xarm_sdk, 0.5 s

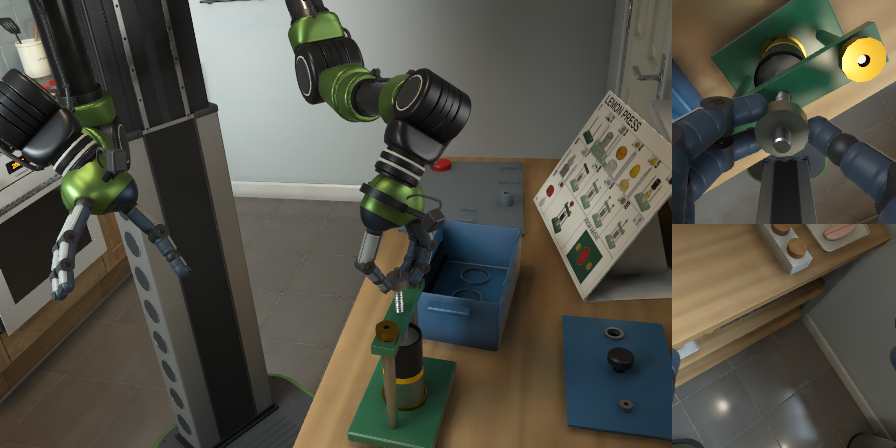R 455 -357 332, 67 -24 -71, 1 -95 32, 126, tips 0 -75 146, 12 74 147, -12 74 147. L 615 -57 236, 1 0 -100, -18 -98 0, 22, tips 0 21 144, 12 -18 145, -12 -19 146. Base. Camera 1102 -579 707, -67 58 -47, 69 72 -9
right.set_servo_cartesian([455.5, -356.6, 332.5, 155.6, -39.0, 16.3])
right.set_gripper_position(850)
right.move_thumb(0.0, -74.9, 145.6)
right.move_index(11.5, 73.7, 146.7)
right.move_middle(-11.5, 73.7, 146.7)
left.set_servo_cartesian([615.3, -56.7, 235.9, -179.8, -0.7, -10.6])
left.set_gripper_position(149)
left.move_thumb(0.0, 20.7, 143.8)
left.move_index(11.5, -18.2, 145.4)
left.move_middle(-11.5, -18.8, 145.6)
base.move(0.0, 0.0, 0.0)

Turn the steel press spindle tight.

right.set_servo_cartesian([455.5, -356.7, 332.4, 155.6, -39.0, 16.3])
right.move_index(11.5, 73.6, 146.8)
right.move_middle(-11.5, 73.6, 146.8)
left.set_servo_cartesian([613.3, -57.9, 237.0, -180.5, -0.4, -45.6])
left.set_gripper_position(179)
left.move_thumb(0.0, 23.1, 143.9)
left.move_index(11.5, -20.5, 145.5)
left.move_middle(-11.5, -21.0, 145.8)
base.move(0.1, 0.0, 0.0)
